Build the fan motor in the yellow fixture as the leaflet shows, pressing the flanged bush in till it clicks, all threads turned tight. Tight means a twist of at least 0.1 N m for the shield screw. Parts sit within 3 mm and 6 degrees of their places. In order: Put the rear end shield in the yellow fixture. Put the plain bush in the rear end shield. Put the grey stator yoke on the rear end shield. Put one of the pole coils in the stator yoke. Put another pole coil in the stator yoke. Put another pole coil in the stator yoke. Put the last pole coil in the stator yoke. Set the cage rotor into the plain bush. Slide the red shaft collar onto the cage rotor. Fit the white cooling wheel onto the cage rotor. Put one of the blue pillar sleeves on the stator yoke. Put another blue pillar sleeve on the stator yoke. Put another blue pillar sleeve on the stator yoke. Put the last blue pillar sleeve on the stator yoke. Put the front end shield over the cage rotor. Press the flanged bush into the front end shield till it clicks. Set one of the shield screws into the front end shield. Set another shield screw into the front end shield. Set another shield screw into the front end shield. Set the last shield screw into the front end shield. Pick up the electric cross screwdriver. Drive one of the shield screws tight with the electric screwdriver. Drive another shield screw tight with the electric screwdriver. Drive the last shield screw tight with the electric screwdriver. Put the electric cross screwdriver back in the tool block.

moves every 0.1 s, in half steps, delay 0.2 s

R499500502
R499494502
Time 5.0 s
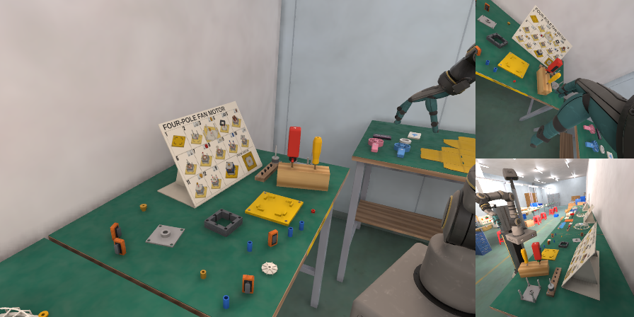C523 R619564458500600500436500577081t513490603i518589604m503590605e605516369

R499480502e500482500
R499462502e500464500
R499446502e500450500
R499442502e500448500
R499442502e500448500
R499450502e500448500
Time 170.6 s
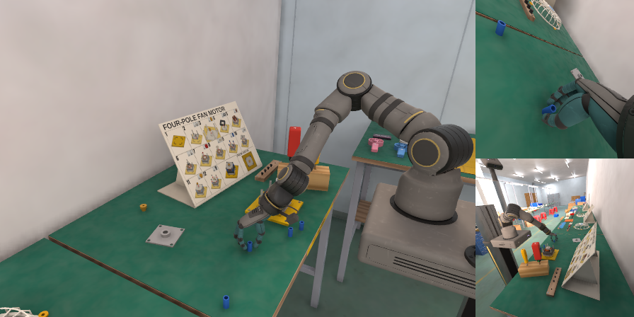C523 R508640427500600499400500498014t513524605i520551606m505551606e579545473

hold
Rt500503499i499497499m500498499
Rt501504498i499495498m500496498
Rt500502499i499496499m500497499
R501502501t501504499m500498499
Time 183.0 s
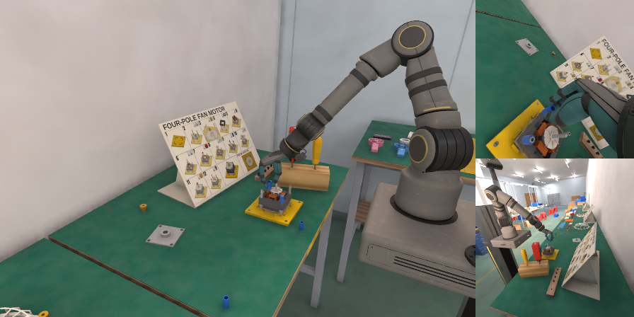C523 R522613471500600499407500538007t512528604i520547606m506548605e604513458

R487524521500512500500
R496522507
hold
R500502503501502501500
hold
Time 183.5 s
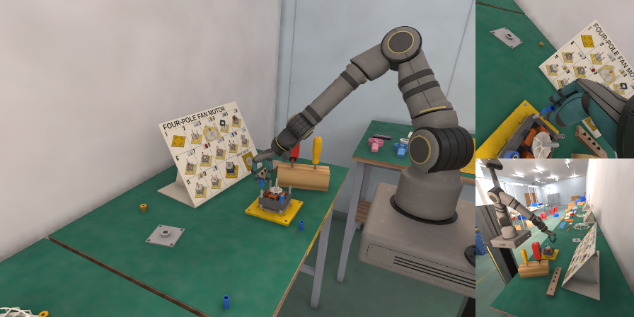C523 R518617476500600499412501547007t512528604i520547606m506548605e600516462

hold
R500500500
hold
hold
R501504501499500501500
R501510501497500503500
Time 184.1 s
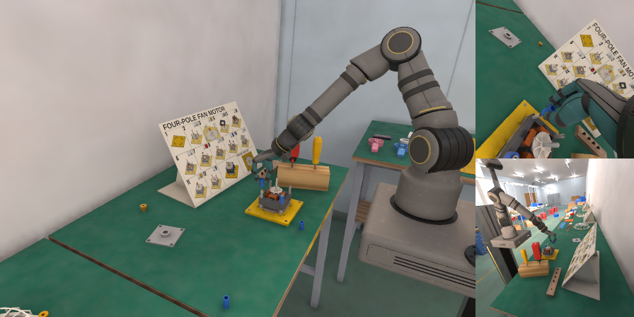C523 R518617476500600499412500548007t512528604i520547606m506548605e601516462

R504516501496500504500
R504516501
R501512501499500504500
R500510500
R499506501
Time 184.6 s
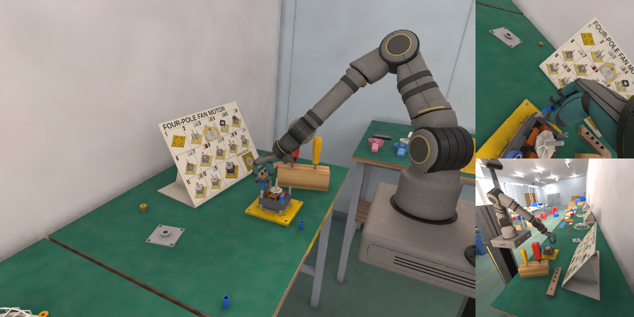C523 R519619476497600497412499548007t512528604i520547606m506548605e602519465

R500506500
R500506503
R500506500
hold
R500502500
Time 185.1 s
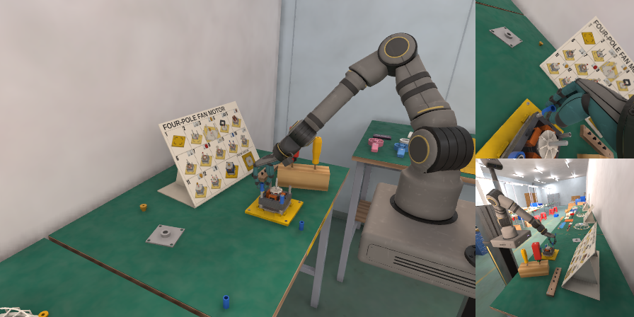C523 R519621476496600497412498548007t512528604i520547606m506548605e602520467

hold
hold
hold
R500508500
R500516500
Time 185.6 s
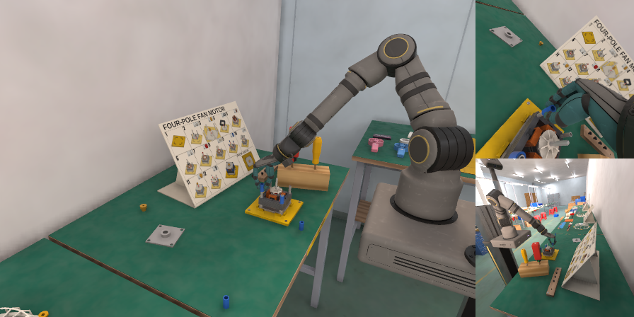C523 R519621476496600497412498548007t512528604i520547606m506548605e602521467

R499522501
R499522501
R500520500
R500518500
hold
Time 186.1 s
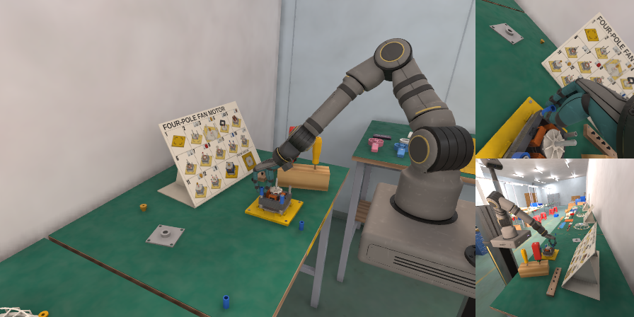C523 R519625476496600497412498548007t512528604i520547606m506548605e601524470

Rt500504499m500499499
Rt500501500i500499500m500499500
Rt500499500i500501500m500501500
Rt500499500i500501500m500501500
Rt500498500i500502500m500502500
